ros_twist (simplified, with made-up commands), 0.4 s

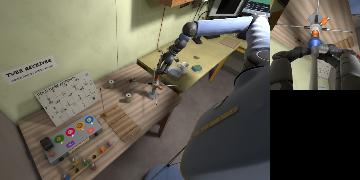R 564 -430 1110, 33 23 -92, -57 82 0, 14, tips 0 -21 159, 15 17 160, -15 14 160. Base. Camera 251 412 1837, 35 -57 -74, -82 -57 6

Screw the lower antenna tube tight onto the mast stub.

twist: {linear: {x: 0.001, y: -0.002, z: 0.000}, angular: {x: 0.01, y: 0.00, z: -0.11}}
gripper: {position: 0.000}
thumb: {thumb_x: 0.000, thumb_y: 0.000, thumb_z: 0.000}
index: {index_x: 0.000, index_y: 0.000, index_z: 0.000}
middle: {middle_x: 0.000, middle_y: 0.000, middle_z: 0.000}
cmd_vel: {linear: {x: 0.000, y: 0.000}, angular: {z: 0.000}}
